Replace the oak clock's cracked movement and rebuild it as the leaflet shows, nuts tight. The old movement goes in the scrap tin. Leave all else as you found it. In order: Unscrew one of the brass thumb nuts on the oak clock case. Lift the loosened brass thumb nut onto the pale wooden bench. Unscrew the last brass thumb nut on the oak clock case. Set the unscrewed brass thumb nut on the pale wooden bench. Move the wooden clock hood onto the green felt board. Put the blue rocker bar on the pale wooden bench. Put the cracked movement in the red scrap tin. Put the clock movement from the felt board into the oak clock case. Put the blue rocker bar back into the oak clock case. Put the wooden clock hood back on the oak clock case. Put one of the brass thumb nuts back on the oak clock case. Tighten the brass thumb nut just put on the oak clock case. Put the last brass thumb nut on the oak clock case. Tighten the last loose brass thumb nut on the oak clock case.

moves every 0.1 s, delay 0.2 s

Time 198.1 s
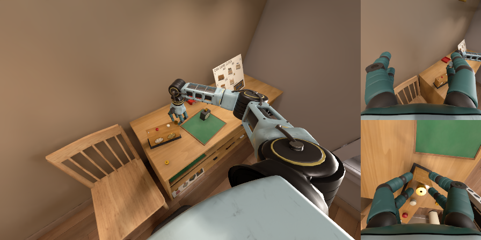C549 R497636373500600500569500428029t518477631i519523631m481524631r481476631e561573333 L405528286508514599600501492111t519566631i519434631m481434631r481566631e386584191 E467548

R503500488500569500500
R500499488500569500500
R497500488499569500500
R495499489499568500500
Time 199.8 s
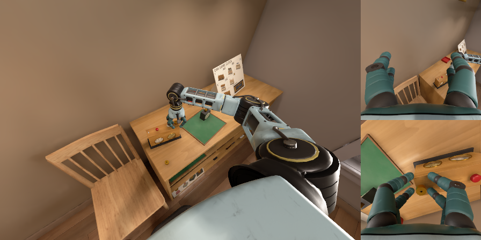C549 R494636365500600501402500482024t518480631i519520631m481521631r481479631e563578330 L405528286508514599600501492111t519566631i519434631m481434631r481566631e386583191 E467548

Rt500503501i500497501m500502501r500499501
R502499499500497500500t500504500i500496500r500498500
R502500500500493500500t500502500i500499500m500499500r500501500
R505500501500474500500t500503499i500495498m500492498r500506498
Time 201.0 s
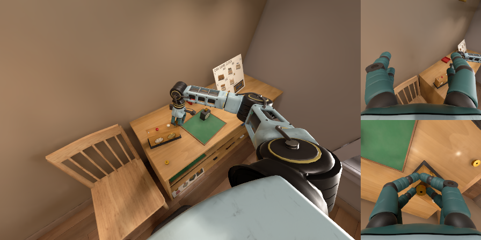C549 R498636368499600500470500405000t518491628i519504627m481518631r481483631e565575331 L405528286508514599600501492111t519566631i519434631m481434631r481566631e386583191 E467548

R497499510501432500500t500501500i500499500m500489496r500509497
R495499509501431500500t500505498i500493497m500485494r500513495
R493499507501431500500
R492499505501431500500m500486495
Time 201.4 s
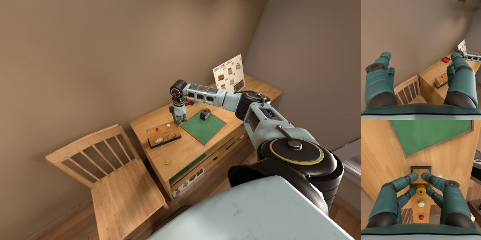C549 R498636372500600499549500413005t518488629i519509629m481518631r481482631e563574332 L405528286508514599600501492111t519566631i519434631m481434631r481566631e386583191 E467548

R491499503501432500500t500502500i500497499m500486495
R490499501500432500500t500496502i500505502m500495499r500505499
R490499499500431500500
R490499497500431500500i500505502
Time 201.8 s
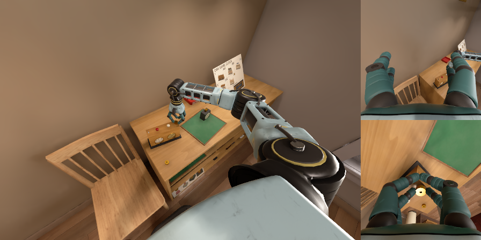C549 R495636374500600500597500477000t518491628i519504627m481517631r481482631e559573333 L405528286508514599600501492111t519566631i519434631m481434631r481566631e387583191 E467548

R491498495501431501500t500502500i500499500m500490497r500510497
R493499493500432501500t500505498i500493497m500486495r500514495
R495499491500435501500
R497499493500454500500
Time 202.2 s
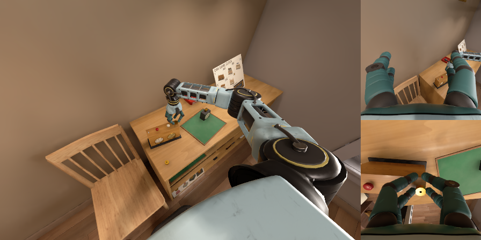C549 R491636373501600500583499556005t518488630i519509629m481517631r481482631e556572334 L405528286508514599600501492111t519566631i519434631m481434631r481566631e386583191 E467548

R499499496500476500500i500497499r500514495
Rt500496501i500505502m500495498r500506498
hold
hold
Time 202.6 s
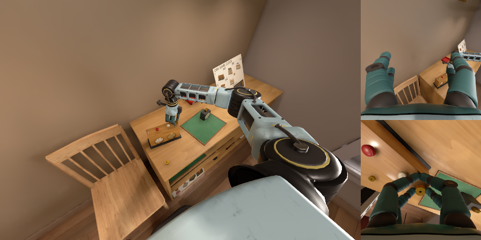C549 R489636371501600500537500593000t518491629i519504627m481516631r481482631e555571334 L405528286508514599600501492111t519566631i519434631m481434631r481566631e387583191 E467548

Rt500501500i500499500m500490497r500511497
Rt500505499i500493497m500486495r500515495
Rt500505498
Rm500487495
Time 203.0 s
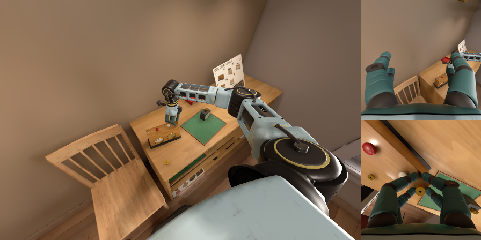C549 R489636371500600500536500593003t518488629i519508629m481517631r481481631e555571334 L405528286508514599600501492111t519566631i519434631m481434631r481566631e386583191 E467548

R501499499500501500500t500499500i500501500m500490496r500511496
R501498500500504501500t500492502i500510503m500498499r500503499
R503498502500522501500t500487503i500517504m500505500r500497500
R505498505500544500500t500488502i500517503m500507500r500495500
R507499507500561500500t500492501m500507500r500495500
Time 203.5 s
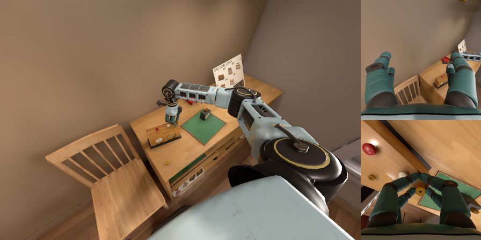C549 R489636371500600500538500593001t518489629i519506628m481517631r481481631e555571334 L405528286508514599600501492111t519566631i519434631m481434631r481566631e386583191 E467548

R509500506500569500500m500504500
R511500505500571500500r500499500
R512500502500571500500
R512499500500571500500
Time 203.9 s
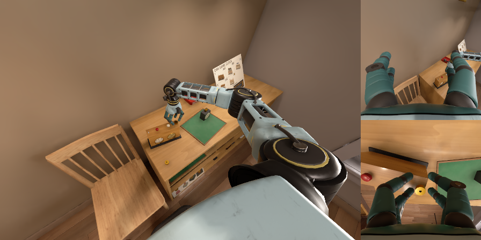C549 R491636373500600500584500554029t518477631i519522631m481523631r481477631e556572334 L405528286508514599600501492111t519566631i519434631m481434631r481566631e386583191 E467548

R512499497500571500500
R511500495500571500500
R509499493500571500500e509500498
R509500491499571499500
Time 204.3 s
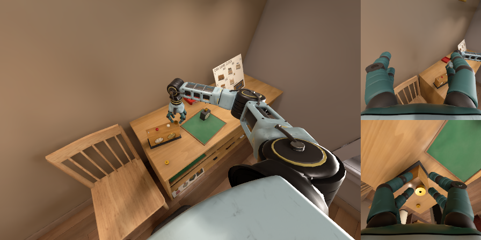C549 R495636374500600500596500472030t518477631i519523631m481524631r481476631e560573333 L405528286508514599600501492111t519566631i519434631m481434631r481566631e386583191 E467548

R507499489499571500500
R505500488499571500500
R502500488500571500500
R499500488499571500500
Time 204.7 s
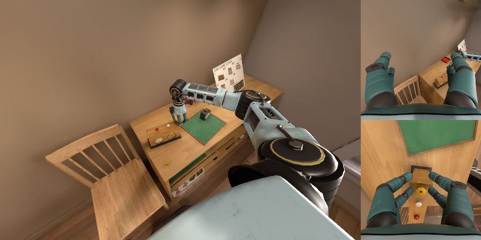C549 R498636371500600500542500409030t518477631i519523631m481524631r481476631e563573332 L405528286508514599600501492111t519566631i519434631m481434631r481566631e386583191 E467548

R497499488499571500500
R495499489499571500500
R493499491499571500500
R491500492500571500500
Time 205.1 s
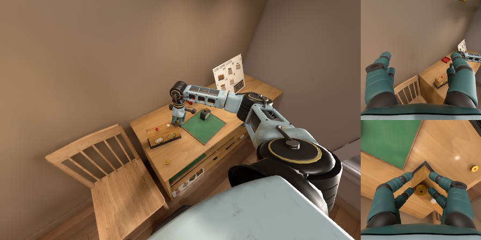C549 R498636367500600500459500409030t518477631i519523631m481524631r481477631e565575331 L405528286508514599600501492111t519566631i519434631m481434631r481566631e386583191 E467548

R490500495500570500500
R493500497500552500500
R496499498500529500500
hold
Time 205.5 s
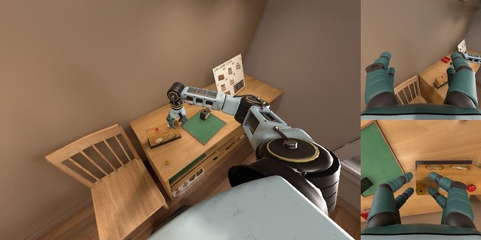C549 R495636365500600500405500470030t518477631i519523631m481524631r481477631e563578330 L405528286508514599600501492111t519566631i519434631m481434631r481566631e386583191 E467548

hold
R501500499500500501500
hold
hold
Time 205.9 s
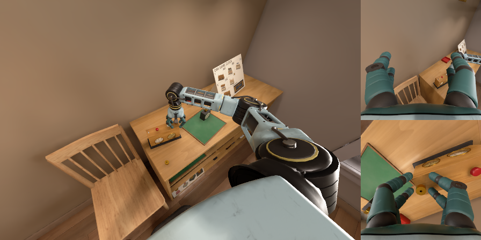C549 R494635365501600500400501495030t518477631i519523631m481524631r481477631e562579330 L405528286508514599600501492111t519566631i519434631m481434631r481566631e386583191 E467548

R501500500t500503500i500497500m500496500r500504500
R501501500500499500500t500507500i500494500m500493500r500507500
Rt500504499i500494498m500494498r500506498
R501500499500498500500t500504500i500496500m500496500r500504500
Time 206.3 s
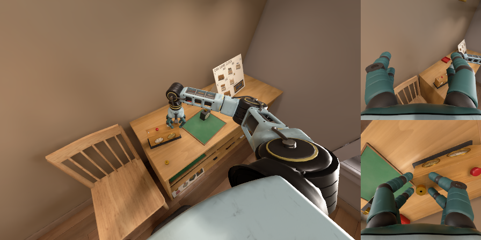C549 R494636365500600500400500495028t518478631i519522631m481522631r481478631e562579330 L405528286508514599600501492111t519566631i519434631m481434631r481566631e386583191 E467548

Rt500505500i500496500m500499500r500505500
R501499499500498500500t500504501m500501501r500499501
R501500499500498500500t500504500i500496501m500501500r500499500
R502500499500493500500t500503500i500496501
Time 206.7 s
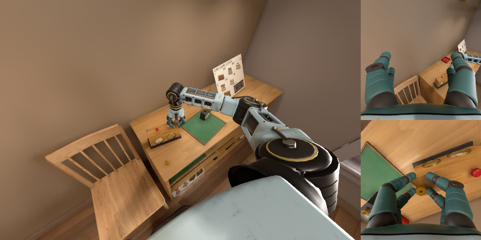C549 R494636365500600500400500493016t518484631i519517631m481519631r481482631e562579330 L405528286508514599600501492111t519566631i519434631m481434631r481566631e386583191 E467548

R505500500500474500500t500503499i500497499m500494498r500507498
R508499502500452500500t500506497i500492496m500488496r500513496
R510499504500437500500t500508497i500489495m500484495r500517495
R510499506501431500500
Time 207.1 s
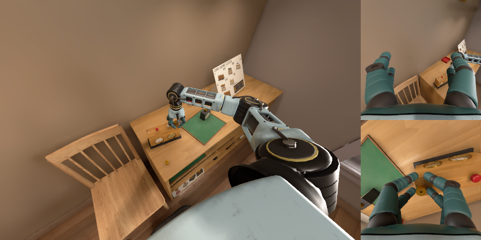C549 R495636365500600500403500476008t518488631i519513631m481519631r481482631e563578330 L405528286508514599600501492111t519566631i519434631m481434631r481566631e386583191 E467548

R508499507501430500500t500503499r500515495
R506499509501429500500t500499500i500501500m500489497r500511496
R504499510500429500500t500496501i500504501m500494498r500506498
R502499510500429500500t500497501
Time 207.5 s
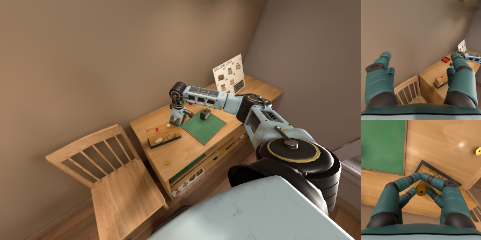C549 R498636367500600500451500413000t518493629i519506628m481518631r481484631e565576331 L405528286508514599600501492111t519566631i519434631m481434631r481566631e386583191 E467548

R500499510501429500500t500499500i500501500m500492497r500508497
R498500510501429500500t500504498i500495498m500486495r500513495
R496499509501429500500t500505498i500493497m500485495r500515494
R494499507501429500500i500494498
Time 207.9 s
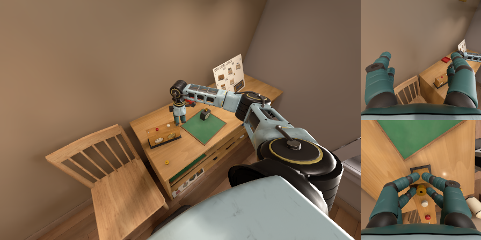C549 R498636371500600499533499406002t518491629i519509629m481518631r481483631e563574332 L405528286508514599600501492111t519566631i519434631m481434631r481566631e387583191 E467548

R492499506501430500500
R491499504501430500500t500497502i500505502m500495499r500507498
R490499502501429500500
R490499499501429501500
